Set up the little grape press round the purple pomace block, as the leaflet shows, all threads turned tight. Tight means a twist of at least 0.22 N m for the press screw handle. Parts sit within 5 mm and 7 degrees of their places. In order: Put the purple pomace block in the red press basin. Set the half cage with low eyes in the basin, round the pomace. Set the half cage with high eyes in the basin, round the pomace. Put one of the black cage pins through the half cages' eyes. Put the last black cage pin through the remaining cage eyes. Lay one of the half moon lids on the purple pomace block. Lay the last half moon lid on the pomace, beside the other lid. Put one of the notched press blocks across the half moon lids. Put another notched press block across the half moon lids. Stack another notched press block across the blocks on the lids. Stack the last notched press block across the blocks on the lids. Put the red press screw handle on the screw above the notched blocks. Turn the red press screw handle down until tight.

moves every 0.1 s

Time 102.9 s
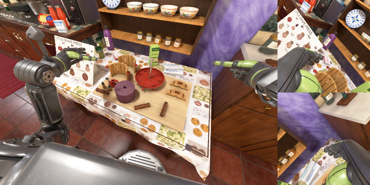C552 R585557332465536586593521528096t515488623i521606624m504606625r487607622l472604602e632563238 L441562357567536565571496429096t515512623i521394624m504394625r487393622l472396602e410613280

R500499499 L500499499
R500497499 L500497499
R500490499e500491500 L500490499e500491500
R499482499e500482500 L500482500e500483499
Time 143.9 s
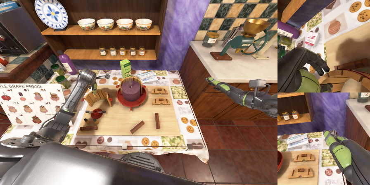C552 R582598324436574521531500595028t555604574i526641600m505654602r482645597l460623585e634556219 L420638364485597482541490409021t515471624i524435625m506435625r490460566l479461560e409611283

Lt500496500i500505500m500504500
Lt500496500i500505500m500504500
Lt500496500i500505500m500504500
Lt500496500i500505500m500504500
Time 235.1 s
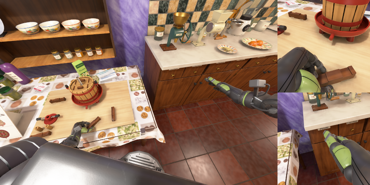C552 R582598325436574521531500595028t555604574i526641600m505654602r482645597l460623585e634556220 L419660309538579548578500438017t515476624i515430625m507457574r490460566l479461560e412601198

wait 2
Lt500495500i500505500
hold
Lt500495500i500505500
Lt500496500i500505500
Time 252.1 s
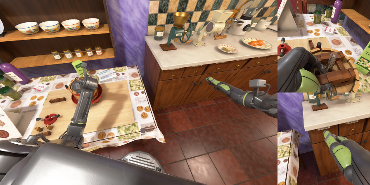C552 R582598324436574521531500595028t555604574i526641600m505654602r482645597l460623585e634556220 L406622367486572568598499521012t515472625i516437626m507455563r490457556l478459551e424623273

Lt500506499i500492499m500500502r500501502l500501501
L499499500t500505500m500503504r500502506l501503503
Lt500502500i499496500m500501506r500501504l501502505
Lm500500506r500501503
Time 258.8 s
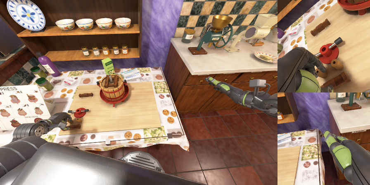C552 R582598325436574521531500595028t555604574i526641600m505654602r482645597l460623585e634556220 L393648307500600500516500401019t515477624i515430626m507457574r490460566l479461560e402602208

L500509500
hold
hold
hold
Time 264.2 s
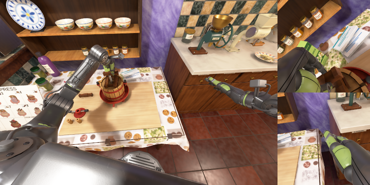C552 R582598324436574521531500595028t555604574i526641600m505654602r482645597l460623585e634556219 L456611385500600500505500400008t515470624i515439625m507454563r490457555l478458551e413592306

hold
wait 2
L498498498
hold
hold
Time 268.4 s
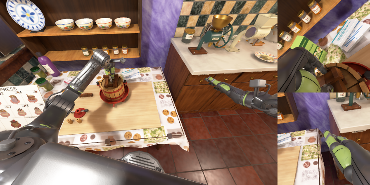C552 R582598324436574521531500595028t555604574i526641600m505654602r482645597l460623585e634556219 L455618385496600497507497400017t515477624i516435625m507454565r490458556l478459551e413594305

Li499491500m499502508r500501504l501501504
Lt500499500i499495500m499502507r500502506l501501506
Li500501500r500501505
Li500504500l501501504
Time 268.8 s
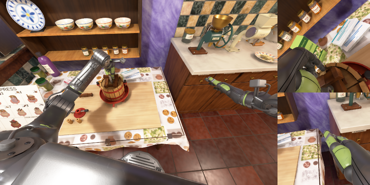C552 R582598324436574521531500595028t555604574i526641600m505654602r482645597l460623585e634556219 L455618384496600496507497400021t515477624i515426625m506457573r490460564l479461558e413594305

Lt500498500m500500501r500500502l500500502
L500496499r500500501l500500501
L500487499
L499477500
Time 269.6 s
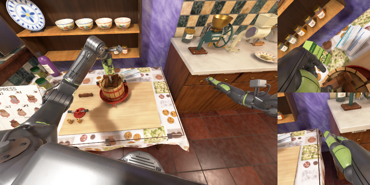C552 R582598324436574521531500595028t555604574i526641600m505654602r482645597l460623585e634556219 L453600384499600496507496400018t515476624i515430625m506457574r490460566l478461560e413587309

L463486495498499489500
L452513494498498487500
L450529493498498487500
L453535493498498488500
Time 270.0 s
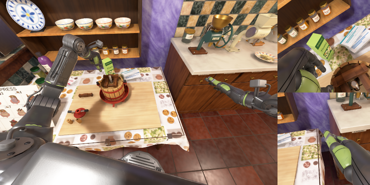C552 R582598324436574521531500595028t555604574i526641600m505654602r482645597l460623585e634556219 L436602382517598493508491401018t515477624i515430625m506457574r490460566l478461560e402589301

L456536492499498489500
L456536492501497490500
L456535491502498492500
L456535490503498494500
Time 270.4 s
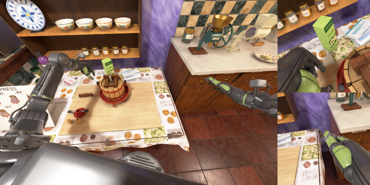C552 R582598324436574521531500595028t555604574i526641600m505654602r482645597l460623585e634556219 L418618379531595493509490401018t515477624i515430625m506457574r490460566l478461560e393594287

L456534491503498496500
L457535491503499498500
L458535491504500499500
L460536491504500500500
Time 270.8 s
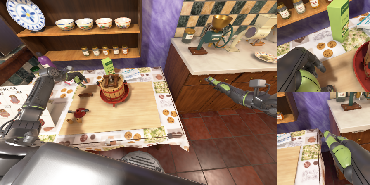C552 R582598324436574521531500595028t555604574i526641600m505654602r482645597l460623585e634556219 L399633376536593498510494401018t515477624i515430625m506457574r490460566l478461560e390597278

L463537492504499501500
L469535493504499502500
L479529495
L489520497501500502500
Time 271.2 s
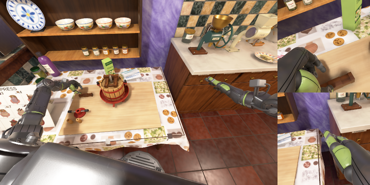C552 R582598324436574521531500595028t555604574i526641600m505654602r482645597l460623585e634556219 L386648373535594503511499401018t515477624i515430625m506457574r490460566l478461560e392600276

L497509498
hold
hold
hold
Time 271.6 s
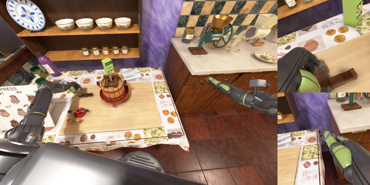C552 R582598324436574521531500595028t555604574i526641600m505654602r482645597l460623585e634556219 L385651373534594503511500401018t515477624i515430625m506457574r490460566l478461560e392600276

hold
hold
L501498500
hold
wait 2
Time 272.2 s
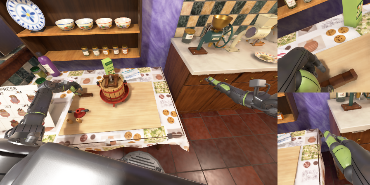C552 R582598324436574521531500595028t555604574i526641600m505654602r482645597l460623585e634556219 L385651373534594503511500401018t515477624i515430625m506457574r490460566l478461560e392600276

L501505498501500499500
L501512498
L501516498
L501515499
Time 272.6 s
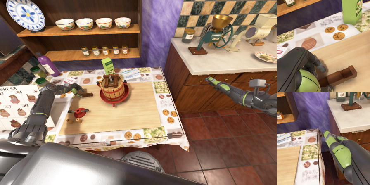C552 R582598324436574521531500595028t555604574i526641600m505654602r482645597l460623585e634556219 L385656373535594504511500401018t515477624i515430625m506457574r490460566l478461560e394602277

L501513499
L501509499
L500504499
hold
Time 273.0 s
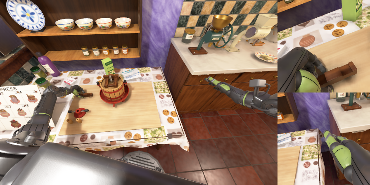C552 R582598324436574521531500595028t555604574i526641600m505654602r482645597l460623585e634556219 L385660373535594504511500401018t515477624i515430625m506457574r490460566l478461560e396603278

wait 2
Lt500495500i500503500
hold
Li500504500
Lt500496500i500504500
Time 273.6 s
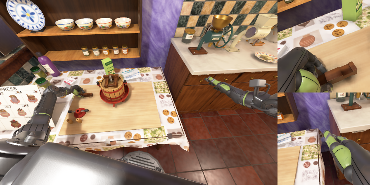C552 R582598324436574521531500595028t555604574i526641600m505654602r482645597l460623585e634556219 L385660373535594504511500401012t515472624i515433625m506457574r490460566l478461560e396603278

Lt500496500i500504500
Lt500496500i500504500
Lt500499500i500504500
Lt500495499i500505499
Lt501489497i502511497m500500497r500500497l501500497
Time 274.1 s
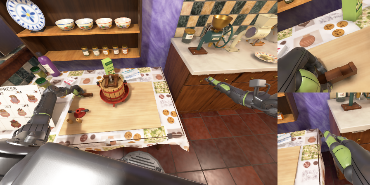C552 R582598324436574521531500595028t555604574i526641600m505654602r482645597l460623585e634556219 L385660373534594504511500401008t515470625i515436625m506457574r490460566l478461560e396603278

Lt502483494i503515494
L500494499m500500497r500500497
L500485499t501483495i502516495m500500497r500500497l501500497
L502472498m500500497
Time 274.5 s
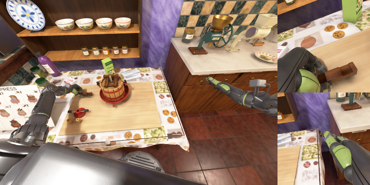C552 R582598324436574521531500595028t555604574i526641600m505654602r482645597l460623585e634556219 L385656373534594504511500401006t515468624i516436625m506456569r490460561l479461556e395603277

L505461498500501500500m500500497r500500497
L509454497m500500497r500499497l500500498
L514449497
L520450495m500500497r500499498l500499498
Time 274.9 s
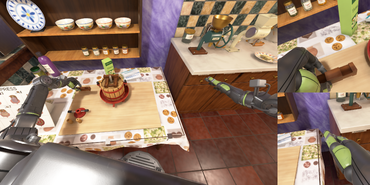C552 R582598324436574521531500595028t555604574i526641600m505654602r482645597l460623585e634556219 L390636372534594504510500401006t515468624i515436625m506456566r490459558l479461553e389598273

L524451494
L527454492500501499500
L530456489500502499500m500499498r500499499l500499499
L533460486
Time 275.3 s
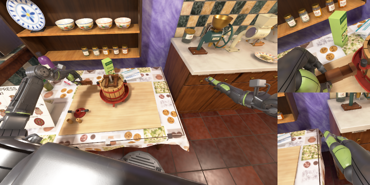C552 R582598324436574521531500595028t555604574i526641600m505654602r482645597l460623585e634556219 L402617368534594504509501400007t515468624i515436625m506456563r490459557l479459552e385594270

L537465483500502500500
L542472482500502500500t502483495r499499499l500499499
L547480483500502499500
L549488490499502499500
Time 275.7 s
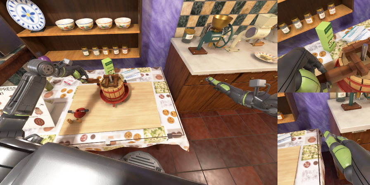C552 R582598325436574521531500595028t555604574i526641600m505654602r482645597l460623585e634556220 L421607362534594503507501400007t515468624i515436625m506455563r490458556l478458551e383592269

L551494498499502499500
L551499506
L549504512500501500500
L540507513
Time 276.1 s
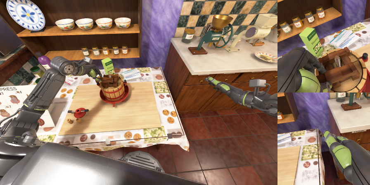C552 R582598324436574521531500595028t555604574i526641600m505654602r482645597l460623585e634556219 L442608365534594502505500400007t515468624i515436625m506455563r490458556l478458551e389594279

L525511509
L512510504
L504504500
L500500499
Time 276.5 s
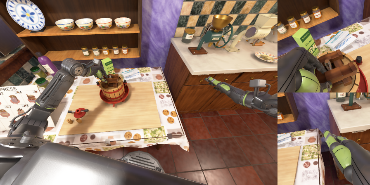C552 R582598324436574521531500595028t555604574i526641600m505654602r482645597l460623585e634556219 L447611367534594502505500400007t515468624i515436625m506455563r490458556l478458551e393597283

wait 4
L499499499
hold
hold
L499499499
hold
L499500499501501499500
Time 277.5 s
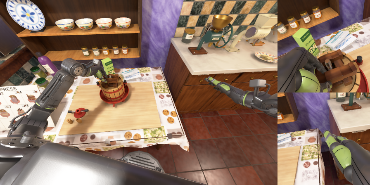C552 R582598324436574521531500595028t555604574i526641600m505654602r482645597l460623585e634556219 L447611367534594502505500400007t515468624i515436625m506455563r490458556l478458551e393597282

L498502500504500496500
L496505500506499493500
L495507500508499492500
L495507501508499492500
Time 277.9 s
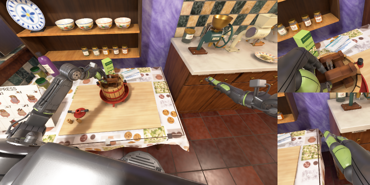C552 R582598324436574521531500595028t555604574i526641600m505654602r482645597l460623585e634556219 L446613367542590509506508400007t515468624i515436625m506455563r490458556l478458551e392600276

L496507500506500494500
L498507499503500497500
L501504497
L502501497
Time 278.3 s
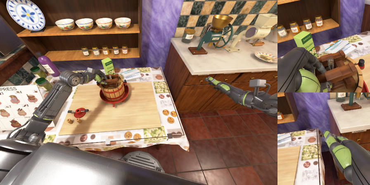C552 R582598324436574521531500595028t555604574i526641600m505654602r482645597l460623585e634556219 L445616368547587514506513401007t515468624i515436625m506455563r490458556l478458551e393603272

L502501498498500500500
L501501500497500501500
L499501501497500503500
L499501501499500504500
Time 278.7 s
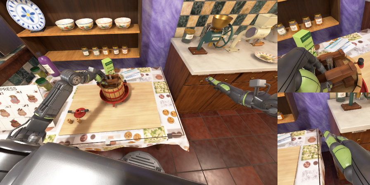C552 R582598324436574521531500595028t555604574i526641600m505654602r482645597l460623585e634556220 L446617368545588512506510401007t516467624i515436625m506455563r490458556l478458551e393602274

L499501500500500503500
L500501500500500502500
L502501499499500502500
L503501498
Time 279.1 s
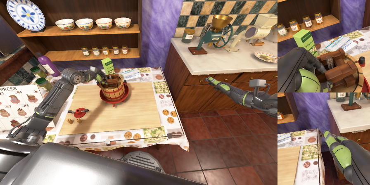C552 R582598325436574521531500595028t555604574i526641600m505654602r482645597l460623585e634556220 L446617368542590511506509401007t516467624i515436625m506455563r490458556l478458551e393602275

L502501498497499501500
L501502499495498502500
L500502501494499503500
L500503501495500502500
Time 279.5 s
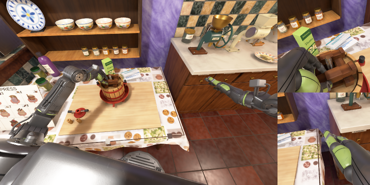C552 R582598324436574521531500595028t555604574i526641600m505654602r482645597l460623585e634556220 L446617368540592507507504400006t516467624i515436625m506455563r490458556l478458551e393601278

L499503500497500501500
hold
hold
hold
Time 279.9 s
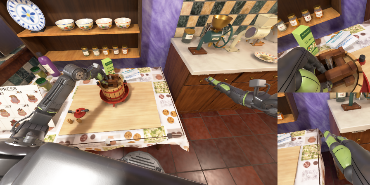C552 R582598325436574521531500595028t555604574i526641600m505654602r482645597l460623585e634556220 L446617368539592505507502400007t516467624i515436625m506455563r490458556l478458551e394600279

L500503499
hold
Lt500485494i503518494r500499500
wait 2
L500500500499503500500
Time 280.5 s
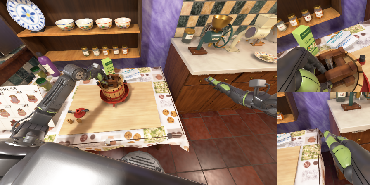C552 R582598324436574521531500595028t555604574i526641600m505654602r482645597l460623585e634556220 L446617368539592505507502400007t516468624i515437625m506455563r490457556l478458551e394600279

L500497500498505499500
L500497500
hold
L500498499500501500500
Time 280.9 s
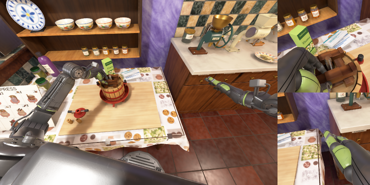C552 R582598324436574521531500595028t555604574i526641600m505654602r482645597l460623585e634556219 L446617368540592501503500400007t515468624i515437625m506455563r490457556l478458551e394599280

hold
hold
hold
L499499499503499500500
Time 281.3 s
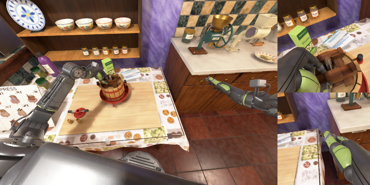C552 R582598324436574521531500595028t555604574i526641600m505654602r482645597l460623585e634556219 L446616368539592501502500400007t515468624i515437625m506455563r490457556l478458551e394599280

L499499499505498500500
hold
L500500498
L500501499
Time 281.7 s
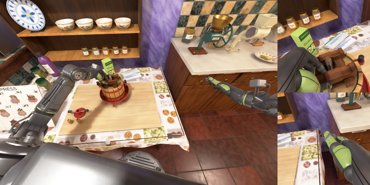C552 R582598324436574521531500595028t555604574i526641600m505654602r482645597l460623585e634556219 L446617368539592505504504400007t515468624i515437625m506455563r490457556l478458551e393600279

L500502499
L499503499
L499503499
L499503499500500500500
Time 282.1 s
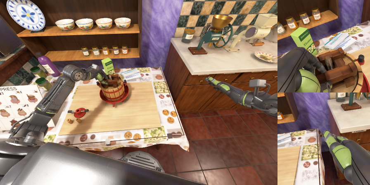C552 R582598325436574521531500595028t555604574i526641600m505654602r482645597l460623585e634556220 L446617369540592506504504400007t516468624i515437625m506455563r490457556l478458551e393600279

hold
hold
L500503499
hold
hold
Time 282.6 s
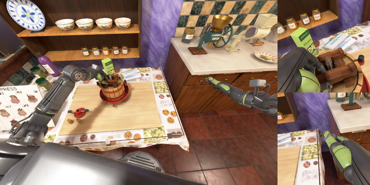C552 R582598325436574521531500595028t555604574i526641600m505654602r482645597l460623585e634556220 L446617369540592506504505400007t516468624i515437625m506455563r490457556l478458551e393601278

L500501499
L500499499
L500499499500499500500
L501499499
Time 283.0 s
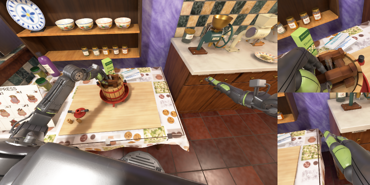C552 R582598324436574521531500595028t555604574i526641600m505654602r482645597l460623585e634556219 L446617368540592506505504400007t515468624i515437625m506455563r490457556l478458551e393600278

hold
hold
L500501499
L499502499
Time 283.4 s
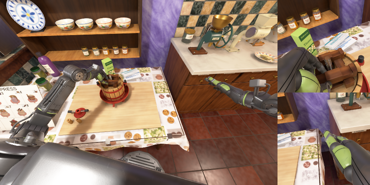C552 R582598324436574521531500595028t555604574i526641600m505654602r482645597l460623585e634556220 L447617368540592506505505400007t515468624i515437625m506455563r490457556l478458551e394601278

L499503499
hold
hold
hold
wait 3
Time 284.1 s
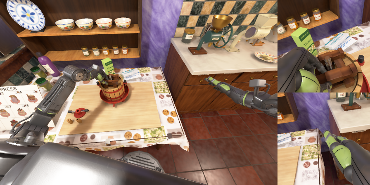C552 R582598325436574521531500595028t555604574i526641600m505654602r482645597l460623585e634556220 L446617369540592507505505400007t515468624i516437625m506455563r490457556l478458551e393601278

L499501499499499500500
L499500498499498500500
L500499498500498500500
L500499498500498500500
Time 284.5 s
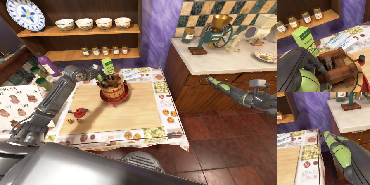C552 R582598324436574521531500595028t555604574i526641600m505654602r482645597l460623585e634556219 L446617368539592507507504400007t515468624i516437625m506455563r490457556l478458551e394601278

hold
L500499498
L500500499
L499501499
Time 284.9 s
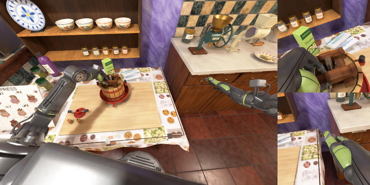C552 R582598324436574521531500595028t555604574i526641600m505654602r482645597l460623585e634556219 L447617368539592507508504400007t515468624i516437625m506455563r490457556l478458551e394601278

hold
L500500499
hold
Lt502484495
